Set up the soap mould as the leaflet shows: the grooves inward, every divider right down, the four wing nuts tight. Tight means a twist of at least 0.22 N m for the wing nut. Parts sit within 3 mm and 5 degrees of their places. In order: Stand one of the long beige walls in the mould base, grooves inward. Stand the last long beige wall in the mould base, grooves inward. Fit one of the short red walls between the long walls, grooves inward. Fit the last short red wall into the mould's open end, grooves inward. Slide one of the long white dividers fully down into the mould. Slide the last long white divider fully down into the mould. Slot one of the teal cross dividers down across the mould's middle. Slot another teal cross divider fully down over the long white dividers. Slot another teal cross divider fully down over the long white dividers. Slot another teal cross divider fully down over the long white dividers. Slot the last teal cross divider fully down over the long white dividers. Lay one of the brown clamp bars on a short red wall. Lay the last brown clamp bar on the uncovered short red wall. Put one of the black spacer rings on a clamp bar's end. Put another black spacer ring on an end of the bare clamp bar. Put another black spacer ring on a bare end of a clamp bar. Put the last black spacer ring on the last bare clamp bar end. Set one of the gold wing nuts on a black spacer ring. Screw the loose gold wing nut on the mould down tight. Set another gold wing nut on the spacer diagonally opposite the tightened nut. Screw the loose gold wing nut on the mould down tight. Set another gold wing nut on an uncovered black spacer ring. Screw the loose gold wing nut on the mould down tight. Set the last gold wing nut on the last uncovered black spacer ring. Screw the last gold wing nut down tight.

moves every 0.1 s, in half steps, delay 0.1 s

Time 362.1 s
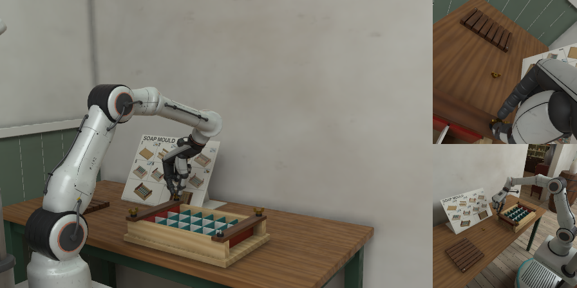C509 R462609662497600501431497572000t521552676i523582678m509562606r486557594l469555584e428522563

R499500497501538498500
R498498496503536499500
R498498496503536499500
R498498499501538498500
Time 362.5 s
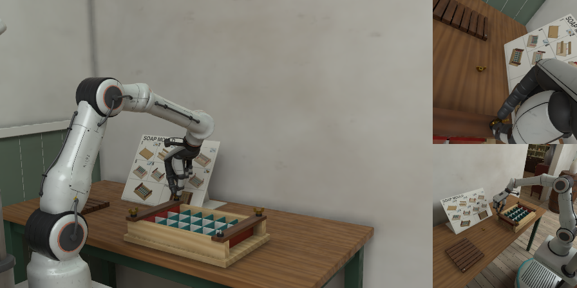C509 R462609662497600502451497587000t520551677i523582678m509562606r486557594l469555584e424518557

R498500499501538498500t502501500
R497500498501536498500
R497498498501536498500
R497500498501536498500t503503500i500499499
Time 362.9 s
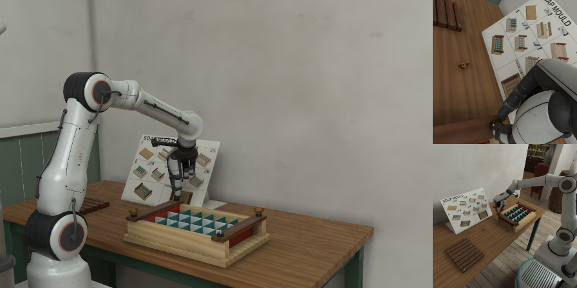C509 R462609663498600503477497597001t520550677i523582678m509562606r486557594l469555584e418515551

R497500498501536498500i499499499
R498500499501538498500
R498498499501538498500
R498500499499536497500t503503499
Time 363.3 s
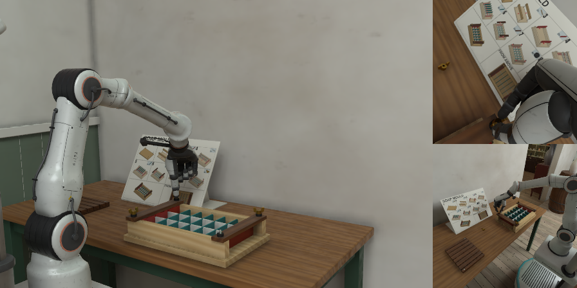C509 R462609662499600503505497600000t521551677i523582678m509562606r486557594l469555584e413512546

R498500499499536497500t503504499i500498500
R497500501501538498500
R497500501501538498500
R497500501499534497500
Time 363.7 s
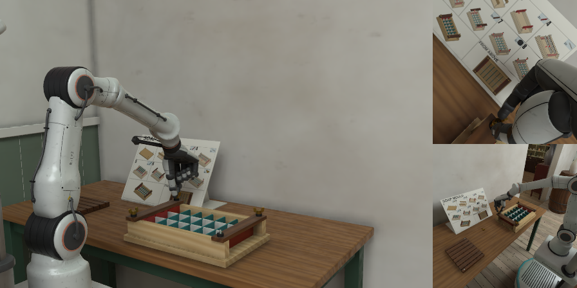C509 R462609662500600503533497594000t521551677i523581678m509562606r486557594l469555584e409511543

R497500501499534497500
R497500501498536499500t503505499
R497500501498536499500
R497500501499538497500
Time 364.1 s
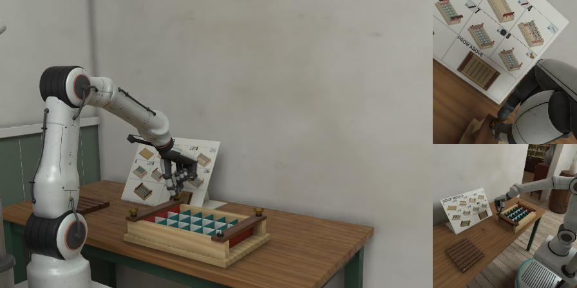C509 R462610662501600502557498582000t521551677i523581678m509562606r486557594l469555584e407511542

R499500502499538497500
R499500502499538497500
R499500502499536497500
R499500502500536500500
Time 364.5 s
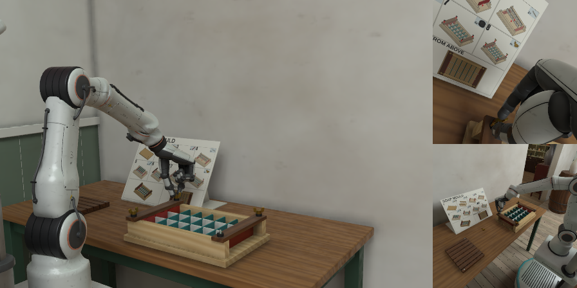C509 R462609662502600502578497562000t521551677i523581678m509562606r486557594l469555584e406511544

R499500502500530500500t504505498
R499500502498522499500
R499498502498512499500
hold
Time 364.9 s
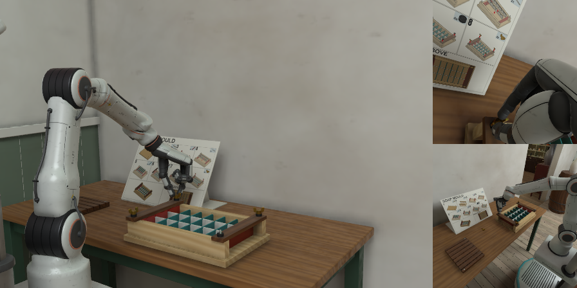C509 R462609662503600501589497545000t521552676i523581678m509562606r486557594l469555584e406512548

hold
R500498500500514500500
R501498498501528498500t504505499
R500498500501532498500
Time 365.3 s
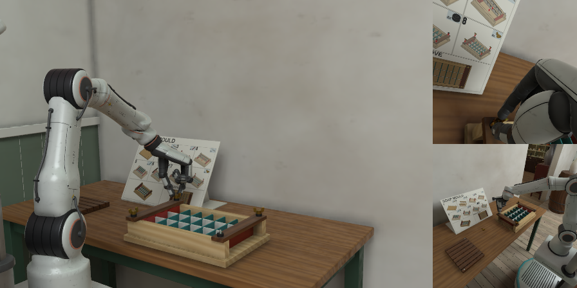C509 R462609662503600501592497538000t522551676i523581678m509562606r486557594l469555584e406512549

R500498500500534500500
R500500500498534499500
R502500501498532499500
R502498501500532500500t502505499
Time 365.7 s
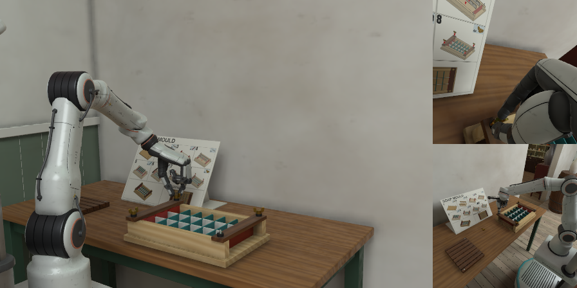C509 R462609662504600500599496514000t522552676i523581678m509562606r486557594l469555584e406514555

R502498501500532500500
R502498501498520499500
hold
R501500498
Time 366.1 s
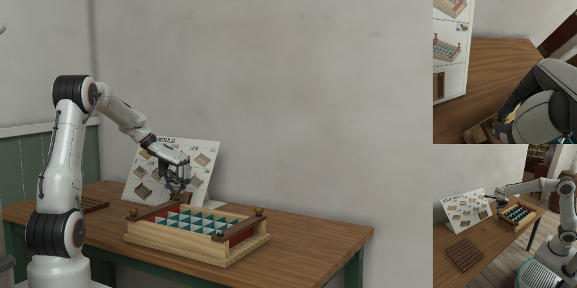C509 R462609662504600499600496496000t521552677i523581678m509562606r486557594l469555584e407516562

hold
R501498498500502500500
R502498497500514500500
R502498497502526501500t502505499
R501498498500532500500
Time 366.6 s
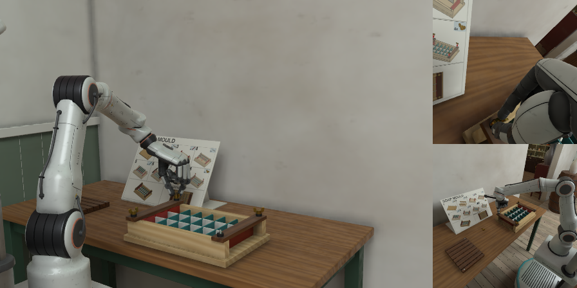C509 R462609662504600499600496492000t522552677i523581678m509562606r486557594l469555584e407517563

R501498498500534500500i500499499
R501500498500534500500
R504498498499532502500
R504498498499532502500
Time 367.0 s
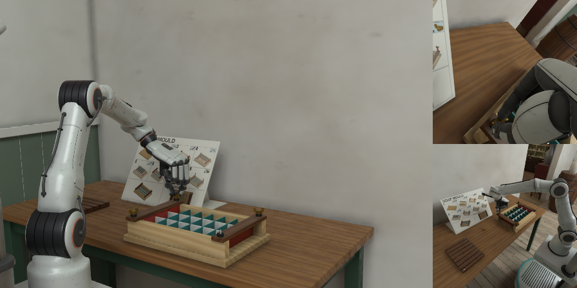C509 R462609662503600499595497468000t522552677i523581678m509562606r486557594l469555584e408521570

R502500497500532500500
R502500497498520499500t501505499i499500501
hold
hold
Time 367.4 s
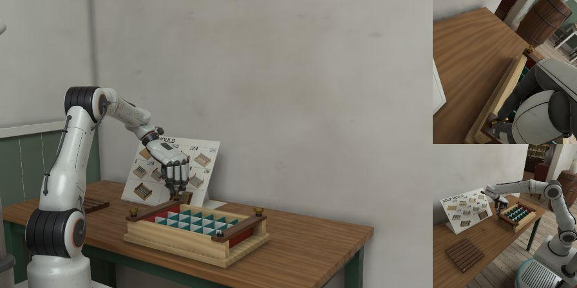C509 R462609662503600498586497449000t522552677i523581678m509562606r486557594l469555584e409525576

hold
R503500495500514500500
R503500495500528500500t501504498
R505500496500534500500
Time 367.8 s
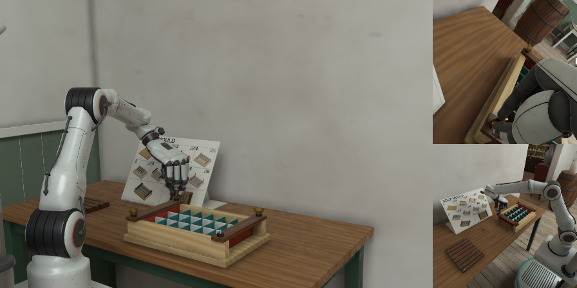C509 R462609662503600498584497446000t522552677i522581679m509562606r486557594l469555584e410526578

R503500495499534502500i500500499
R503500495499534502500
R502500497500534500500
R502500497500532500500t502506499
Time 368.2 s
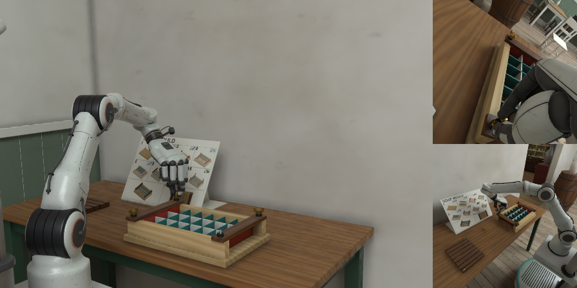C509 R462609662502600498565497424000t521551676i523581678m509562606r486557594l469555584e413533586

R503500495500530500500
R503500495500520500500
hold
hold
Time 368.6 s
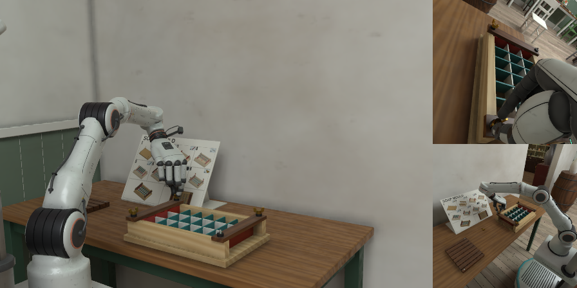C509 R462609662502600498551497414000t521551677i523581678m509562606r486557594l469555584e415536589

R503500495499484502500t502506498
R502500497499468502500t502507498
R502498497500464500500
R502496497501464498500
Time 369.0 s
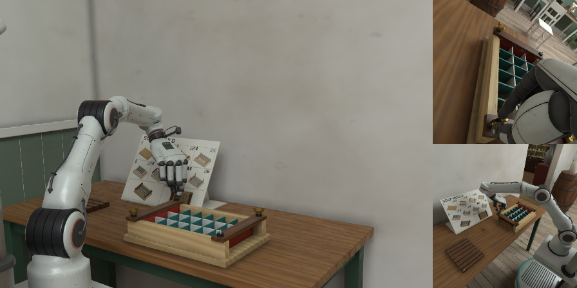C509 R462609662501600497560497420000t522552676i523581678m509562606r486557594l469555584e414534587

R500494496501466498500t501506499
R500488496500470500500
R500478496500480500500
R502470497501486498500t500502500
